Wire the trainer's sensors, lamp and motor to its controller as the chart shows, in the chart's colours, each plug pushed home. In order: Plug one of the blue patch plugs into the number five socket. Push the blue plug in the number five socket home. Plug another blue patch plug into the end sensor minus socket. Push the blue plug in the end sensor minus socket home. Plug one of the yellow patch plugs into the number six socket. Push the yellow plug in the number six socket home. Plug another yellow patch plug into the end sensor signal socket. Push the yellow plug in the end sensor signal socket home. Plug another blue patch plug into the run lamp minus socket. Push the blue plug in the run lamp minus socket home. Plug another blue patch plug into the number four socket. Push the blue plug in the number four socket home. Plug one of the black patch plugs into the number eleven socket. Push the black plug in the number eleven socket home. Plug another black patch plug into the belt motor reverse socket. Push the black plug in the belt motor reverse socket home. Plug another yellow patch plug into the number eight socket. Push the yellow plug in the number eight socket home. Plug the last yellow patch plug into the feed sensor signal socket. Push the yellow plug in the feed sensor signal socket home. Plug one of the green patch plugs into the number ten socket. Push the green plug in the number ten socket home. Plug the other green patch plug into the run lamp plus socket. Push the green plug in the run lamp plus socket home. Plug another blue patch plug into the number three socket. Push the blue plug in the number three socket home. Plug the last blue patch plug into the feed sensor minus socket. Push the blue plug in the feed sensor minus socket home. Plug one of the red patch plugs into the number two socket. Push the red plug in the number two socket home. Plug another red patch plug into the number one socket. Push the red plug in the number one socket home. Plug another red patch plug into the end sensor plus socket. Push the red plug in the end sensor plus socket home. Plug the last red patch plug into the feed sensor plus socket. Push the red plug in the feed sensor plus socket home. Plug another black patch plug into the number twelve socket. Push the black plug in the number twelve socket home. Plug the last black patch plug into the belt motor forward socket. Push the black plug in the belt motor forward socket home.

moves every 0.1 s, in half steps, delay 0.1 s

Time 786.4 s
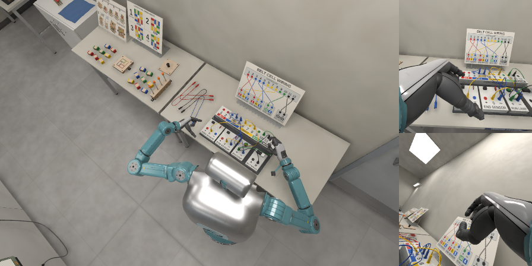C565 R567824372449541576516418555009t517530606i518564608m507544575e604850256 L457830404567571478468501405069t515512623i515399625m506457574e372814337

R587526448457518541500
R588524436453516537500e501456424
R585522426450514532500
R580516419445512526500
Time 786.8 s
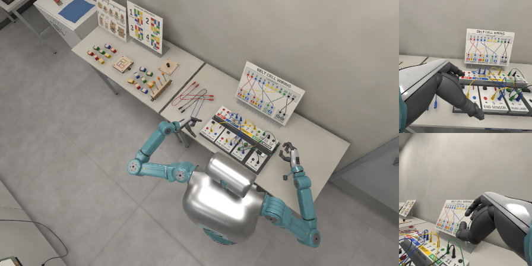C565 R585829360445550567543447574009t517530606i518564608m507544575e603841240 L457830404567571478468501405069t515512623i515399625m506457574e372814337

R574510418443508519500
R563504427446502512500
R552498440453498508500
R539496460463496506500
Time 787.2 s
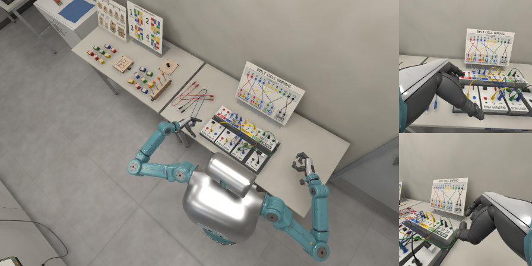C565 R599831343441565547550484585009t517530606i518564608m507544575e607828232 L457830404567571478468501405069t515512623i515399625m506457574e372814337

R529496477473496505500
R517496490483498504500
R506498497
hold
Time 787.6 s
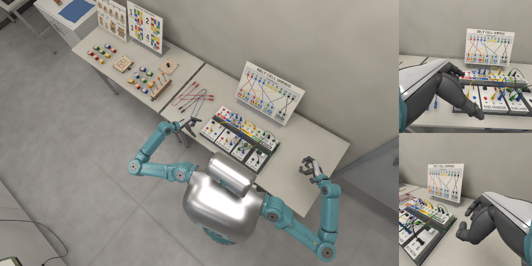C565 R604830339438570534548500588009t517530606i518564608m507544575e611824234 L457830404567571478468501405069t515512623i515399625m506457574e372814337

hold
B501502499
B503509495
B507519489
